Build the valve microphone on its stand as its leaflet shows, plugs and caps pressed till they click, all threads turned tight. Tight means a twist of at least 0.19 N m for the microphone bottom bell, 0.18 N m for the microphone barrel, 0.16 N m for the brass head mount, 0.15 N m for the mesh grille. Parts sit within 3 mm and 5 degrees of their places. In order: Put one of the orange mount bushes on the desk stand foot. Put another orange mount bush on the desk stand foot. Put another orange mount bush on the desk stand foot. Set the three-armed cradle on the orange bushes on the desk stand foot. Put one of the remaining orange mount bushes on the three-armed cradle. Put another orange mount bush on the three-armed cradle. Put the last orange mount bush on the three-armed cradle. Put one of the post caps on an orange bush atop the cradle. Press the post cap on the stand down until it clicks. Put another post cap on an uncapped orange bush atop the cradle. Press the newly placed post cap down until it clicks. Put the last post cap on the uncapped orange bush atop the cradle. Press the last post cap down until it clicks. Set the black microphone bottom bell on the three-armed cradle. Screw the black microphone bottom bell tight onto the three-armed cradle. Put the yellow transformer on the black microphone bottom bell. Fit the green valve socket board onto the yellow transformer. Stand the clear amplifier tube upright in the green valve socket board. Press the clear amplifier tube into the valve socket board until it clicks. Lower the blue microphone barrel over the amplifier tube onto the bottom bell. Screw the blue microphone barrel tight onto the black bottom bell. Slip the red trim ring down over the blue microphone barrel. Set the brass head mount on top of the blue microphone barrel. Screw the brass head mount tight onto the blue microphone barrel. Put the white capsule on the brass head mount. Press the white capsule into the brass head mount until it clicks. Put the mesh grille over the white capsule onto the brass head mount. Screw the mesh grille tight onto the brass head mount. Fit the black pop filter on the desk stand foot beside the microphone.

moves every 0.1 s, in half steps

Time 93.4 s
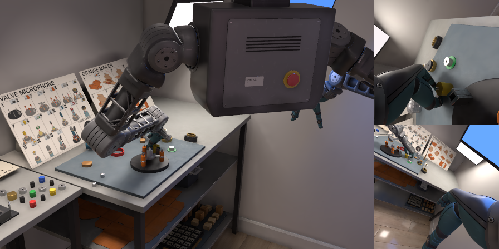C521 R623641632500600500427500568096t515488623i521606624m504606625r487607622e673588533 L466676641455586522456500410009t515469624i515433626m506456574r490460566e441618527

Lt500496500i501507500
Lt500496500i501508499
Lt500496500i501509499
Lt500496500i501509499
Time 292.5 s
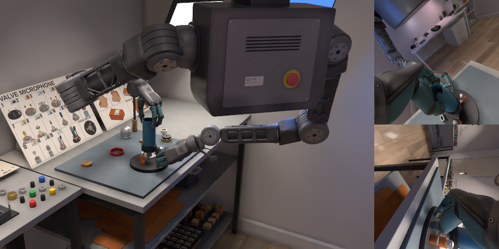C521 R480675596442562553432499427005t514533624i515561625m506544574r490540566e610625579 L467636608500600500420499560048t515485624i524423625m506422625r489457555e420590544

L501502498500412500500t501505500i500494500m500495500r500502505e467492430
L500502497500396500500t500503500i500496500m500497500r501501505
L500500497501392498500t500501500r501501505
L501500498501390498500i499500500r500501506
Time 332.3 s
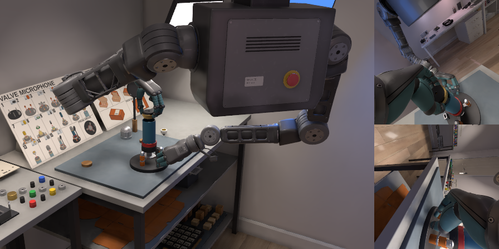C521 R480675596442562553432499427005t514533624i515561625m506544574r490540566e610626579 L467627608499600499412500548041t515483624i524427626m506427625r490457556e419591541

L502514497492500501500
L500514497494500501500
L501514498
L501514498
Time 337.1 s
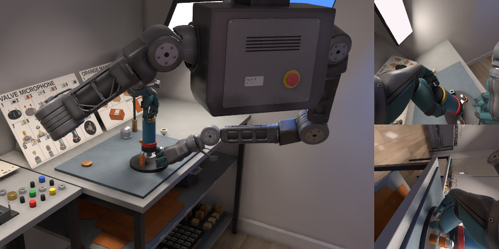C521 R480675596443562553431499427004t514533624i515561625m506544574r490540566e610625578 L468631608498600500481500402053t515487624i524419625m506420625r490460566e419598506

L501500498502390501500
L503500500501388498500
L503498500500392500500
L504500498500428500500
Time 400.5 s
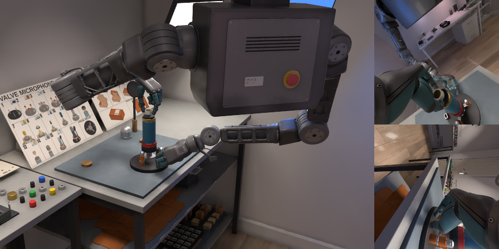C521 R480675596442562553432499427004t514533624i515561625m506544574r490540566e610625579 L467624607499600501415499552017t515476624i515431625m506456574r490460566e417587542

Rt508503499 Lt500496500i500505500
Lt500496500i500505500
Lt500499500i500502500
Rt508503500 Lt500493498i501507498m500500499r500500499
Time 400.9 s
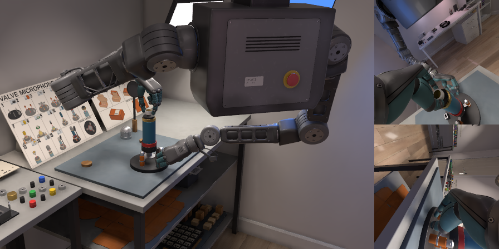C521 R480675596442562553432499427004t514533624i516560625m506544574r490540566e610625579 L467624607499600501415499552015t515475625i515433626m507456574r490460566e417587542

Lt501487497i502513496m500500497r500500497
Lt501485496i502515495
L501498498m500500497r500500497
L501494498t501484496i502516496m500500497r500500497
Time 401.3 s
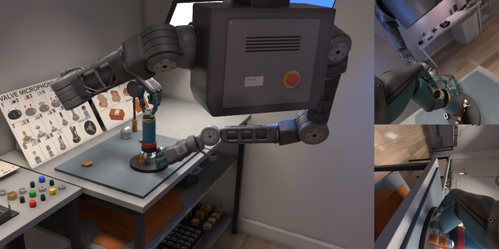C521 R480675596442562553432499427004t514533624i515561625m506544574r490540566e610626579 L467624607499600501415499552013t515473624i515435625m507456570r490460562e417587542

Lm500500497
L502496501m500500497r500500497
Ri502493499
Lm500500497r500499497
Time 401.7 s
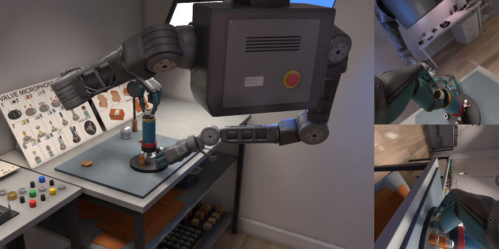C521 R480675596442562553432499427004t514533625i515560626m506544574r490540566e610626579 L467624607499600501415499552013t515474624i515435626m507456567r490459559e417587542

hold
Lt501488497i502511497
Ri502494498 Lt500497499i500503499m500500501r500501501
Lt500501500i500499500m500500502
Lt500503500i500497500
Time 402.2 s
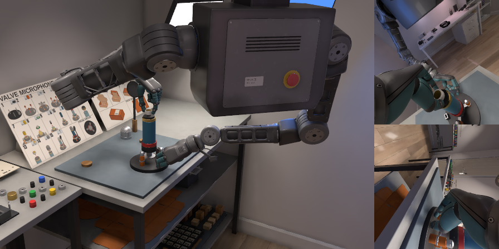C521 R480675596442562553432499427004t514533625i515560626m506544574r490540566e610625579 L467624607499600501415499552016t515475624i515433626m507456566r490460558e417587542

Rt508502499 Lt500505500i500494500r500500501
Ri502494498 Lt500508500i500491500m500501503r500500504
Lt500505500i500494500m500500505r500500505
Lt500502500i500498500m499500506r500500505
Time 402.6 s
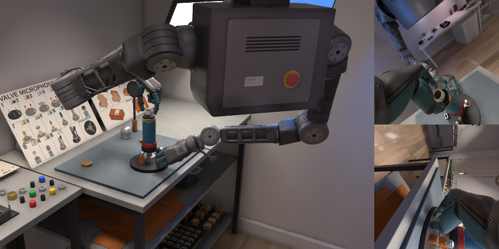C521 R480675596442562553432499427005t514533624i516560625m506544574r490540566e610625579 L467624608499600501415499552026t515482624i515425626m507457571r490460563e417587542

Lr500500504
hold
L503496500m500500501
L503482500
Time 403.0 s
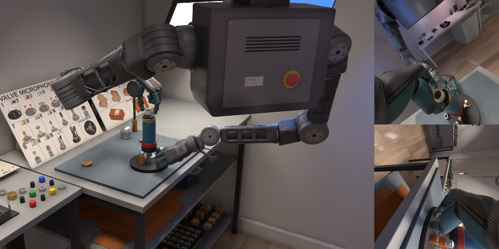C521 R480675596442562553432499427005t514533624i516560625m506544574r490540566e610625579 L467623607499600501415499552026t515481624i515425626m506457573r490460566e417587542

Rt508503500i502495499 L503470500
L500476500
hold
hold
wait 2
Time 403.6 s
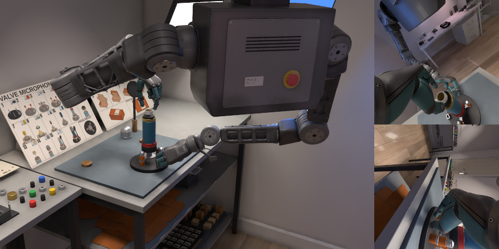C521 R480675596442562553432499427004t514533624i516561625m506544574r490540566e610625579 L467619608499600501415499552026t515481624i515425626m506457574r490460566e417586543

Rt508502500
Lt500503501i501495501m500500506
Lt500513501i502485501m499495523
Lt500524500i505477500m498472544
Lt500526498i506476497m500449542
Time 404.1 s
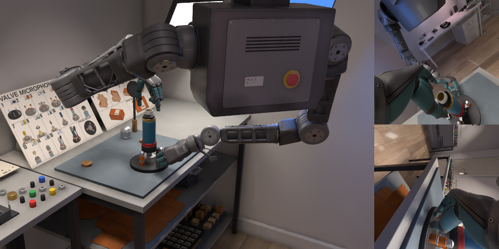C521 R480675596442562553432499427004t514533625i515561625m506544574r490540566e610626579 L467619608499600501415499552062t515500626i518404627m504442611r490460566e417586543

Rt508501500 Li507485497m501449524
Li504494498m502464506
Lm501483500
hold
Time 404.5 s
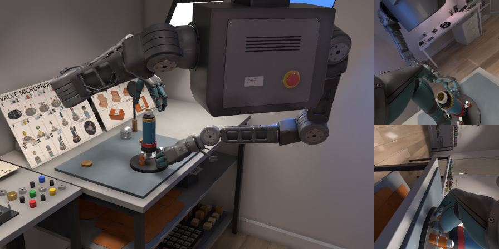C521 R480675596442562553432499427004t514533625i515561625m506544574r490540566e610626579 L467619608499600501415499552096t515511623i523397625m506395625r490460566e417586543

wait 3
Rt508500499
hold
Rt508500500
hold
hold
Rt508501500
hold
Ri502495500
hold
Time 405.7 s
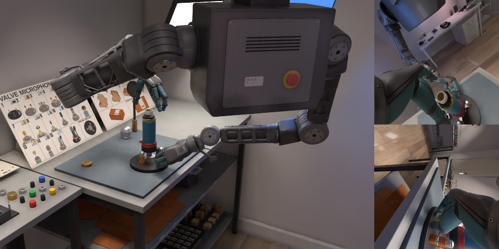C521 R480675596442562553432499427004t514533624i516560625m506544574r490540566e610625579 L467619608499600501415499552096t515512623i523398625m506394625r490460566e417586543

hold
Ri501496499
Ri501497499
Rt507502500
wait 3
Ri501497498
hold
L502502501500498500500t500488501i500506500m500509500
L501506508500490500500t500484501i500510500m500513500
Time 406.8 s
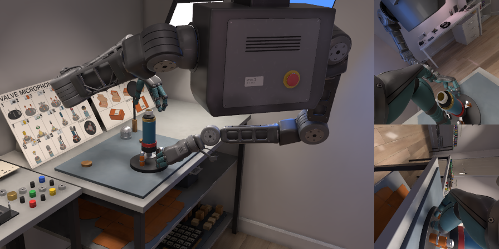C521 R480675596442562553432499427004t514534624i515562625m506544574r490540566e610626578 L467619608499600501414499552096t515509624i523399626m506397625r490460566e417586543

L500512520500480500500t500486501i500510500m500513501
Rt508500501 L499518529500470500500t500496500i501509500m500506501
L497520535500464500500t500496500i501504500m500505500
Rt508499501i502494499 L496522539500460500500i500503500m500505500
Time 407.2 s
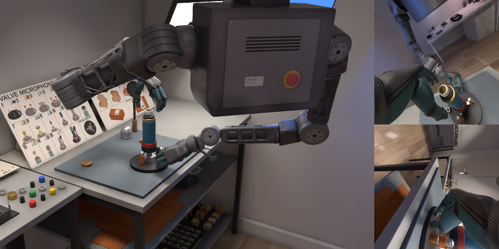C521 R480675596443562553431499427004t514534624i515562625m506544574r490540566e610626578 L467622613499600500406499535071t515496625i524412626m506409626r490460566e418587542

L496522539501460498500i500499500m500501500
L496522539501460498500t500499500i500499500m500501500
Rt507498500 L496522539502460501500t500497500i500501500m500502500
Ri502494499 L498522540502460501500t500491500i500504500m500506499r500500498
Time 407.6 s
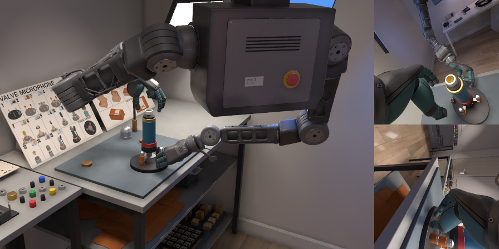C521 R480675596443562553431499427004t514534624i515562625m506544574r490540566e610626578 L466627621499600500400499507066t515493625i524411626m506412625r490460566e419589542

Rt507498500 L496522539500460500500t500501500i500499500m500501500r500500499
Rt507498501 L498522538500460500500t500503500i500500499r500500501
L496522539502460501500
L496524539503460500500i500501500
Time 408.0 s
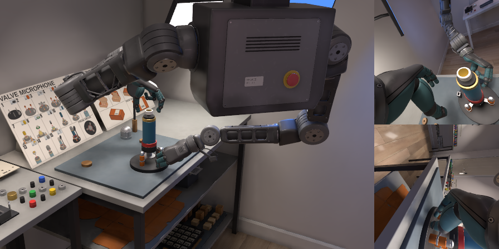C521 R480675596442562553432499427004t514533624i515561625m506544574r490540566e610626578 L465631630499600500402499478065t515492625i524413625m506413625r490460566e420591542

L495524538503460500500
L493524537500460500500e501504498
L490522537500460500500
L488522538502460501500
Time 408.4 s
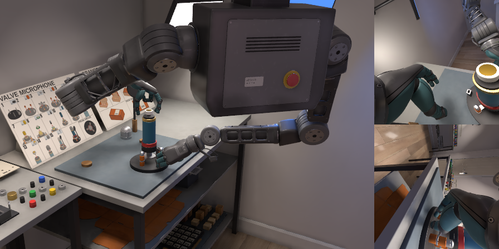C521 R480675596442562553432499427004t514533624i515561626m506544574r490540566e610626578 L463636638499600500413499452065t515493625i524413626m506413625r490460566e421592542

L489524536502460501500
L487526535500460500500
L486524534501460498500
L481522533503460500500
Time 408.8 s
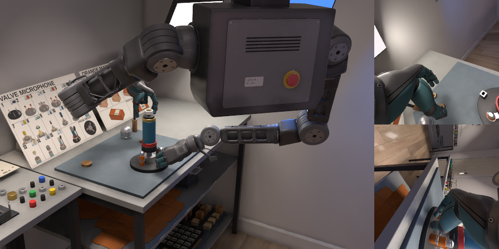C521 R480675596443562553432499427004t514533624i515561626m506544574r490540566e610626578 L460640645500600500430500429065t515493625i524413626m506413625r490460566e422594543

L479522532502460501500
L478524531502460501500
L478524531500460500500
L476524530500460500500
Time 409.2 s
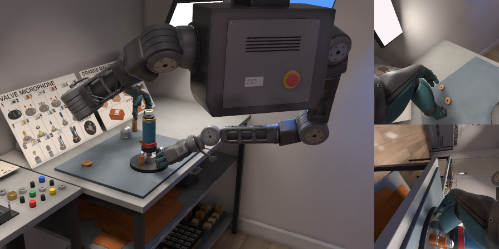C521 R480675596443562553432499427004t514533624i515561626m506544574r490540566e610626578 L455645652500600500453500412065t515493625i524413626m506413625r490460566e424596544

L472524532502462501500
Rt507497501 L467528533502466501500
L458534541502474501500
L446542555500486500500
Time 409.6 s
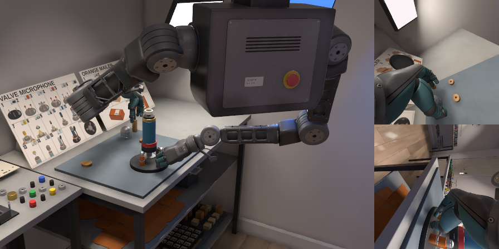C521 R480675596443562553432499427004t514533624i515561625m506544574r490540566e610626578 L448650659499600500475500403065t515493625i524413626m506413625r490460566e428598547

L440546560
L448538552
L467526533502500501500
L486512517
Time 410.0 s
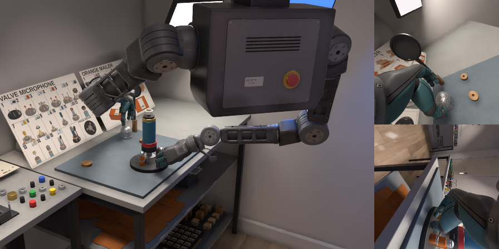C521 R480675596443562553432499427004t514533624i515561626m506544574r490540566e610626578 L438658669500600500477500403065t515493625i524413626m506413625r490460566e434597557

Rt506497500 L495506507
hold
hold
Ri501496499
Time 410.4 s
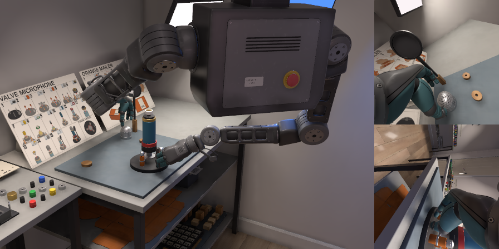C521 R480675596442562553432499427005t514532624i516560625m506544574r490540566e610626578 L437659670499600501477500403065t515493625i524413626m506413625r490460566e435597558

Rt506498501
hold
Ri501497499
Rt506498501 L501506498
L501522498
Rt507498501 L501540498
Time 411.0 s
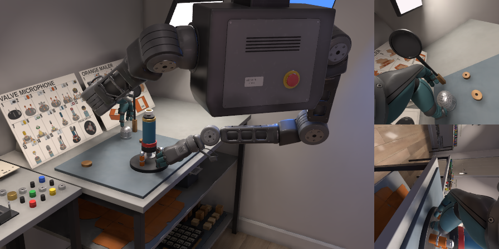C521 R480675596442562553432499427004t514533624i515561625m506544574r490540566e610626578 L437660670499600501477501403065t515493625i524413626m506413625r490460566e435597559

L501556498
L501558498500498500500
Rt507498501 L503550500
L503536500
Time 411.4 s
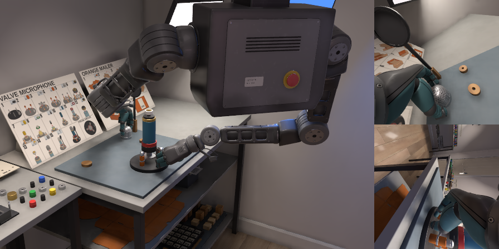C521 R480675596442562553432499427004t514533624i515561625m506544574r490540566e610626578 L437671670500600500478500403065t515493625i524413626m506413625r490460566e440599561

L500520500
Rt507498501 L501508498
hold
Ri502496500
Lt500496500i500504500m500505500
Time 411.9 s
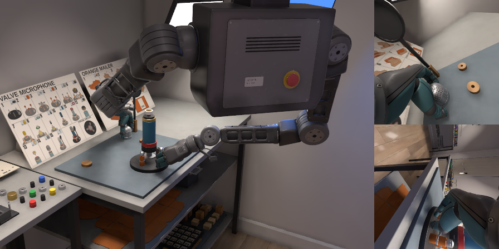C521 R480675596443562553432499427004t514533624i515561625m506544574r490540566e610626578 L437673670499600501478500402065t515493625i524413626m506413625r490460566e441600562

hold
Lt500496500i500504500m500505500
Lt500496500i500504500m500505500
Lt500496500i500505500m500505500
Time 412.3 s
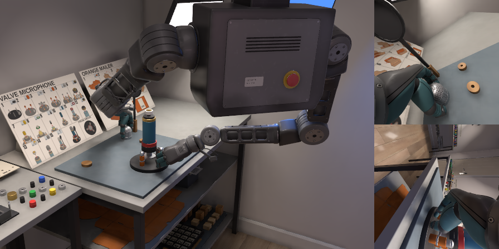C521 R480675596442562553432499427004t514533624i515560626m506544574r490540566e610626578 L437673670499600501478500402055t515488625i524418626m506420626r490460566e441600562

Lt500496500i500505500m500505500
Ri501498499 Lt500496500i500505500m500505500
Lt500496500i500506500m500505500
Rt506498501 Lt500501500i500506500m500501500
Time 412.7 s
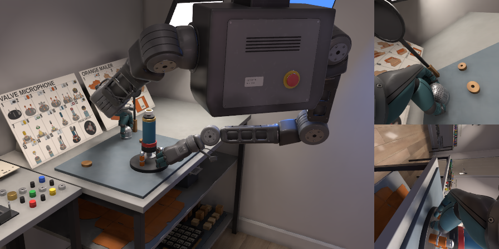C521 R480675596442562553432499427004t514533624i515561626m506544574r490540566e611626578 L437673670499600501478500402046t515485625i524424626m506425626r490460566e441600562

Lt500498500i500501500m500501500
Lt501489498i499503499m500505498r500500498
Ri502497499 Lt501480496i499507498m500509497r500500497
L501492498t502477496i499510498m500511497r500500497
